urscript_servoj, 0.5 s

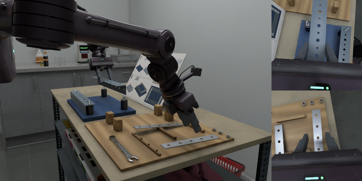R joints 81 68 -89 89 -54 -16 -68, 609 -403 64, 50 -4 -87, -9 -100 -1, 46. L joints 117 46 -126 104 -36 29 -109, 512 89 139, 4 -57 -82, -100 -6 0, 42. Torso joints 721. Base. Camera 162 -903 309, 45 87 -20, 89 -46 -1
servoj([1.4161, 1.1873, -1.5584, 1.5619, -0.9495, -0.2739, -1.1864]) # right
rq_move(148) # right
servoj([2.0352, 0.8023, -2.1910, 1.8146, -0.6290, 0.5064, -1.8971]) # left
rq_move(157) # left
set_torso([0.721])
set_base([0.000, 0.000, 0.0000])

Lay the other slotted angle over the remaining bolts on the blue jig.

servoj([1.4159, 1.1885, -1.5585, 1.5636, -0.9492, -0.2747, -1.1860]) # right
servoj([2.0434, 0.8063, -2.2134, 1.7912, -0.6390, 0.5630, -1.9766]) # left
rq_move(180) # left
